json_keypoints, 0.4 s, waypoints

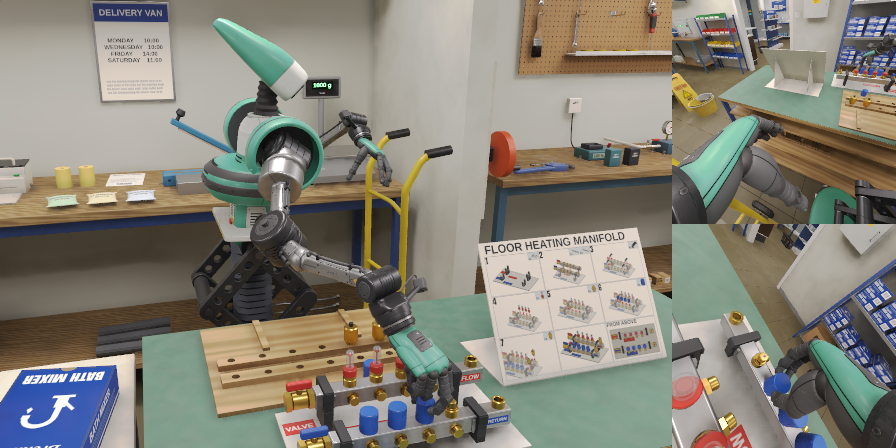R 123 -874 95, -2 -1 -100, 50 -87 0, 23, tips 15 25 124, 25 63 125, 6 63 125, -10 43 56, -22 41 51. L 336 22 263, -39 -38 -84, -66 75 -3, 96, tips 15 12 123, 21 -106 124, 4 -106 125, -13 -107 122, -28 -104 102. Base. Camera -313 -1709 724, 29 90 -31, 95 -30 1
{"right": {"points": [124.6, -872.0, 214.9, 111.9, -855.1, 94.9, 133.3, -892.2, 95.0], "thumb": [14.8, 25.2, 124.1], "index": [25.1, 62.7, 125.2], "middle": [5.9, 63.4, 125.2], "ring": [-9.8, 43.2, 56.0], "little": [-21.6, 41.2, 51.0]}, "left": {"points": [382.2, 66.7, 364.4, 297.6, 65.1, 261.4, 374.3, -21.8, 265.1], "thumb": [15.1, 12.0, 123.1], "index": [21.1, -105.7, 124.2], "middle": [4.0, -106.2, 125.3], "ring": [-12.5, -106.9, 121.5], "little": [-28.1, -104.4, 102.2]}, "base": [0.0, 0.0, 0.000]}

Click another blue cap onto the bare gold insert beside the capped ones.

{"right": {"points": [123.8, -871.9, 205.7, 115.0, -861.8, 85.6, 128.9, -886.0, 85.8], "thumb": [18.7, 58.6, 111.1], "index": [21.5, 45.8, 119.0], "middle": [5.8, 45.8, 117.3], "ring": [-9.8, 43.4, 55.6], "little": [-20.9, 40.4, 51.9]}, "left": {"points": [382.1, 66.8, 364.4, 297.5, 65.3, 261.5, 374.2, -21.7, 265.1]}}
